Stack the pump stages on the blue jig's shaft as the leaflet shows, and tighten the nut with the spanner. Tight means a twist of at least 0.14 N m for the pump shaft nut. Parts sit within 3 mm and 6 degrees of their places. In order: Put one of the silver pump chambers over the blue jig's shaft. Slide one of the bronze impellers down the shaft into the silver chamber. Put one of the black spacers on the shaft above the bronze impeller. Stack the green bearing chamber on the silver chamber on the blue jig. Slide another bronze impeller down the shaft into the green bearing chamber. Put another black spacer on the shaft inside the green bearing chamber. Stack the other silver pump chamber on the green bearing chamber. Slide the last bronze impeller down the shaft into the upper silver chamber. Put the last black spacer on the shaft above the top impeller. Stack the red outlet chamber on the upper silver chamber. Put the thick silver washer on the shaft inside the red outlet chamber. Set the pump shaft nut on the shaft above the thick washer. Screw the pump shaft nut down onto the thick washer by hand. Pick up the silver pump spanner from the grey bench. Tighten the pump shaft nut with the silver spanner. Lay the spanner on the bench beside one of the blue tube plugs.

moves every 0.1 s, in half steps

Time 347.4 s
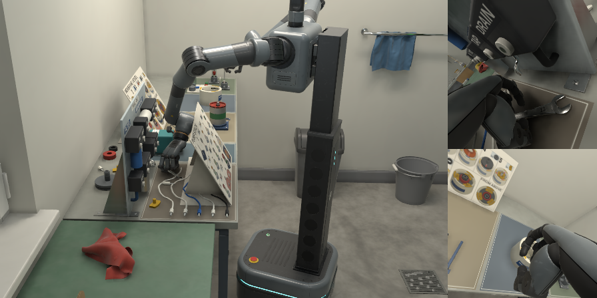C524 R513684903500600500407500538007t517530608i525563609m506544575r487540567e611588883 L447739712504599486552510585011t517473608i526434609m506456574r487460567e474617700

L498500501494518494500
L499500503494516494500
L499500503494514496500
L498504501497510497500
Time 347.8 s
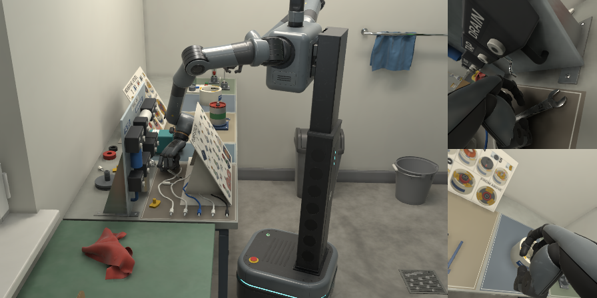C524 R513684903500600500407500538007t517530608i525563609m506544575r487540567e611588883 L447740712506598481562511578011t517473608i526434609m506456574r487460567e474617702

L500508500
L502510499
L500510500
L500500500
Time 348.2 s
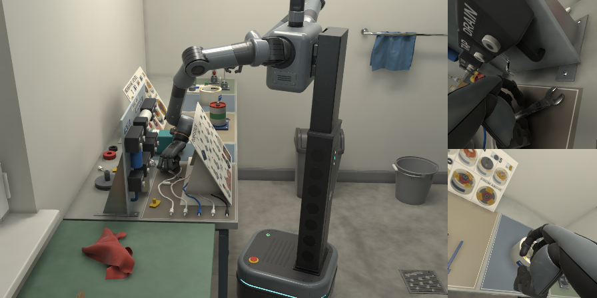C524 R513683903500600500407500538007t517530608i525563609m506544575r487540567e611588883 L447741712507598481563510577011t517473607i526434609m506456574r487460567e474618702

L499498498t501501501
hold
hold
hold
